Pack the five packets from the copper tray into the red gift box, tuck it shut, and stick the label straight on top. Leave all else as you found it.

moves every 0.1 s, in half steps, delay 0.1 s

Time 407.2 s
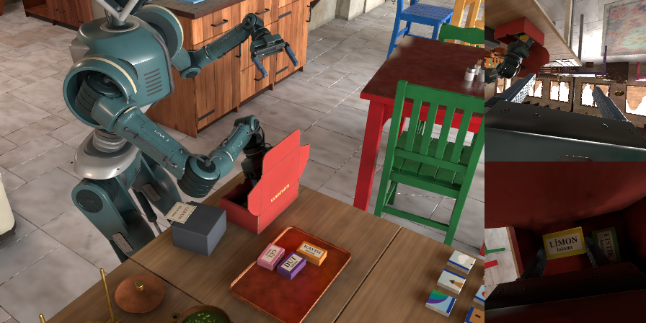C534 R524732540534591475441500419069e476674485 L533669633544547424589487543110e448685683

R504528498
R503526497501500498507
R501516498
R501506498
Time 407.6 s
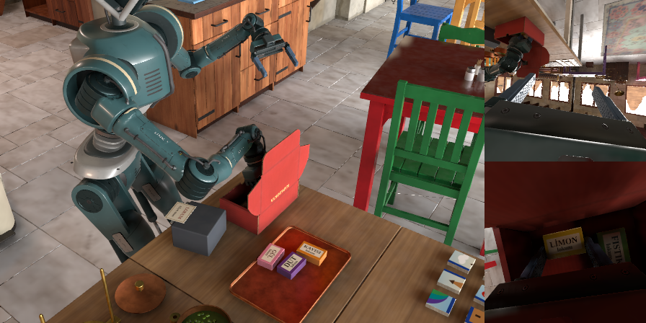C534 R524737539534591475441500419076e475675485 L533669633544547424589487543110e448685683

hold
hold
hold
R496478502
R490456502
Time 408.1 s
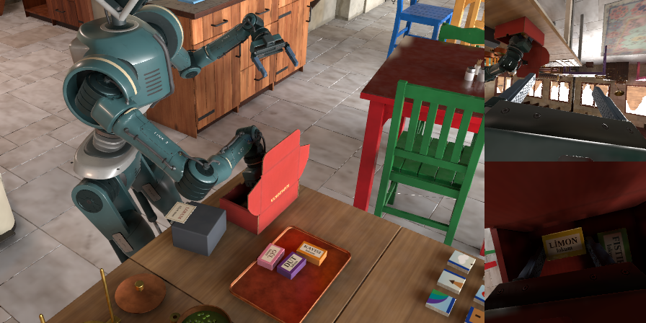C534 R524737539534591476441500419076e475676485 L533669633544547424589487543110e448685683

R477440494
R461438478
R448434460
R441430446502500501500
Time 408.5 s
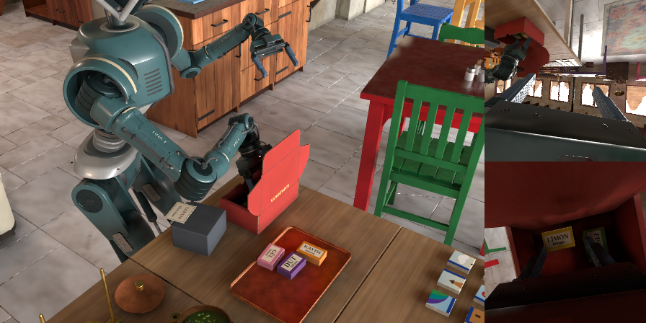C534 R518724537535591476442501419076e475672481 L533669633544547424589487543110e448685683

R438428436506500505500
R442430432512500507516
R448430428516500508500
R455428426518498510500
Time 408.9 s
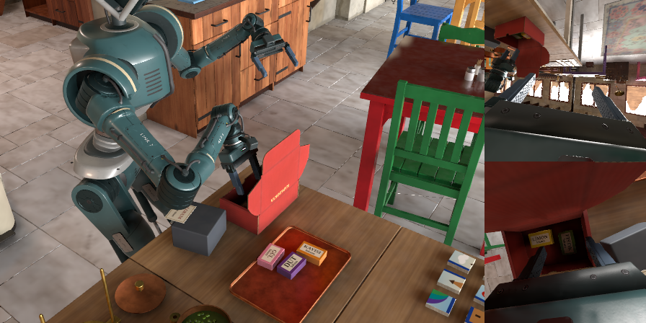C534 R506710524532593482442504419080e467666465 L533669633544547423589487543110e448685683

R464428424515498510500
R474428419515498510500
R487432415514498509500
R501438410509498508500
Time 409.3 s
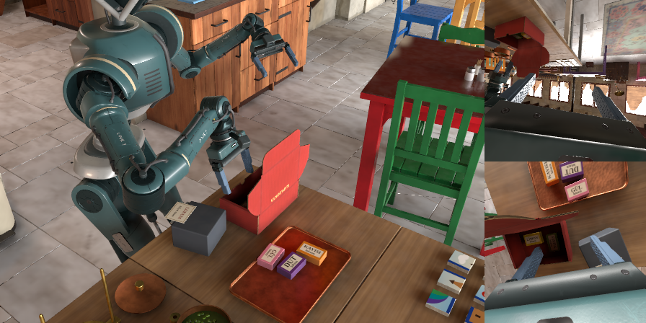C534 R500695508526596493442510419092e452656448 L533669633544547423589487543110e448686683

R525458407506498508500
R544482409505496507500
R557524425502496507500
R561558442498496506500
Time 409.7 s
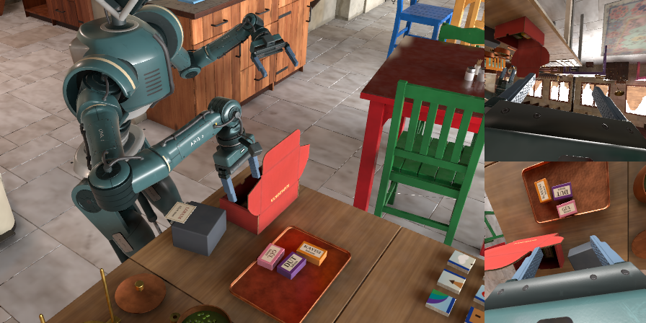C534 R507689487520598498444510418092e439648441 L533669633544547424589487543110e448685683

R556588463496496505500
R548602477493494505500
R536610488492494504500
R528608492490494502500
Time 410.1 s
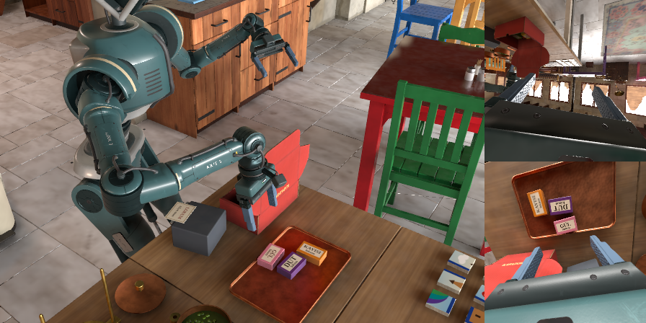C534 R517706481517599496447506416092e443653443 L533669633544547424589487543110e448685683

R519594495490496502500e523528519
R513572497493496502500
R507540498496498502500
hold
